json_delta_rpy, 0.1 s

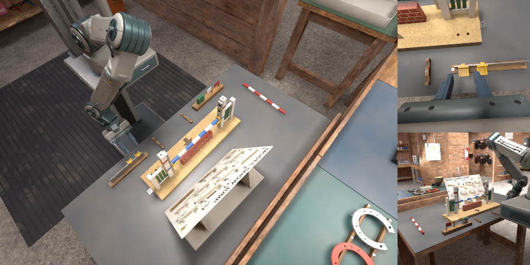R 413 -175 851, 53 0 -85, 1 -100 0, 40. Base. Camera 933 -243 1686, -36 34 -87, 73 69 -3

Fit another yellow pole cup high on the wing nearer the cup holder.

{"arm": {"position": {"x": 1.2, "y": 0.0, "z": -3.1}, "grip": 0.33}}
